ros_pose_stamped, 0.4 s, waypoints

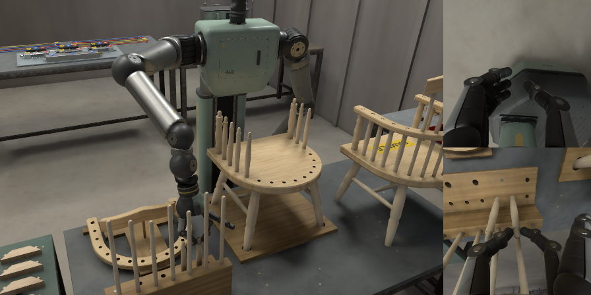R 660 -325 784, 24 12 -96, -14 99 9, 10, tips 0 -15 145, 23 98 133, 0 13 147, -23 102 130. L -140 295 322, 0 -2 -100, 100 1 0, 20, tips 0 20 145, 23 -18 146, 0 -18 146, -23 -18 146. Base. Camera 1491 -552 1566, -83 29 -48, 32 95 3
right_pose: {position: {x: 0.6595, y: -0.3248, z: 0.7839}, orientation: {x: -0.062, y: 0.989, z: 0.052, w: 0.124}}
right_gripper: {position: 0.0102}
right_thumb: {thumb_x: 0.0000, thumb_y: -0.0154, thumb_z: 0.1447}
right_index: {index_x: 0.0230, index_y: 0.0978, index_z: 0.1334}
right_middle: {middle_x: 0.0000, middle_y: 0.0126, middle_z: 0.1467}
right_ring: {ring_x: -0.0230, ring_y: 0.1015, ring_z: 0.1302}
left_pose: {position: {x: -0.1405, y: 0.2952, z: 0.3221}, orientation: {x: 0.702, y: 0.712, z: -0.007, w: 0.009}}
left_gripper: {position: 0.0199}
left_thumb: {thumb_x: 0.0000, thumb_y: 0.0199, thumb_z: 0.1448}
left_index: {index_x: 0.0230, index_y: -0.0177, index_z: 0.1463}
left_middle: {middle_x: 0.0000, middle_y: -0.0177, middle_z: 0.1463}
left_ring: {ring_x: -0.0230, ring_y: -0.0177, ring_z: 0.1463}
base: {forward: 0.0000, left: 0.0000, turn_left: 0.000}

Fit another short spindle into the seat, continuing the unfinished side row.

right_pose: {position: {x: 0.6594, y: -0.3247, z: 0.8108}, orientation: {x: -0.062, y: 0.989, z: 0.052, w: 0.124}}
right_gripper: {position: 0.0000}
right_thumb: {thumb_x: 0.0000, thumb_y: -0.0103, thumb_z: 0.1431}
right_index: {index_x: 0.0230, index_y: 0.1008, index_z: 0.1314}
right_middle: {middle_x: 0.0000, middle_y: 0.0036, middle_z: 0.1434}
right_ring: {ring_x: -0.0230, ring_y: 0.1006, ring_z: 0.1311}
left_pose: {position: {x: -0.1404, y: 0.2951, z: 0.3221}, orientation: {x: 0.702, y: 0.712, z: -0.007, w: 0.009}}
left_gripper: {position: 0.0203}
left_thumb: {thumb_x: 0.0000, thumb_y: 0.0198, thumb_z: 0.1448}
left_index: {index_x: 0.0230, index_y: -0.0186, index_z: 0.1467}
left_middle: {middle_x: 0.0000, middle_y: -0.0186, middle_z: 0.1467}
left_ring: {ring_x: -0.0230, ring_y: -0.0186, ring_z: 0.1467}
base: {forward: 0.0000, left: -0.0001, turn_left: 0.000}
